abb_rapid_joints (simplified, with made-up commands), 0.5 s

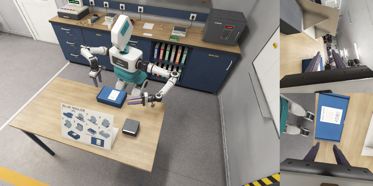R joints 117 9 -90 72 -66 101 -38, 464 -11 973, 1 1 -100, 97 24 1, 60. L joints 96 99 -101 105 -4 45 -2, 483 340 971, 63 -78 -7, 5 -6 100, 50. Torso joints 195. Base. Camera 1106 812 1952, -58 -33 -75, -53 85 3
T_ROB_R: MoveAbsJ [117.3,9.2,-90.1,72.2,-65.6,101.5,-38.3], v10, fine, tool0;
T_ROB_R: g_MoveTo 60.0;
T_ROB_L: MoveAbsJ [96.2,99.1,-100.6,104.6,-4.0,45.2,-1.6], v10, fine, tool0;
T_ROB_L: g_MoveTo 50.1;
Set_torso [195.4];
Set_base [0.0,0.0,0.0];

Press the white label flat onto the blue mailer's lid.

T_ROB_R: MoveAbsJ [121.6,19.0,-92.5,75.1,-62.7,104.9,-44.7], v200, fine, tool0;
T_ROB_L: MoveAbsJ [96.2,99.1,-100.4,104.7,-4.3,45.1,-1.2], v10, fine, tool0;
Set_torso [194.4];
Set_base [0.1,0.0,0.0];
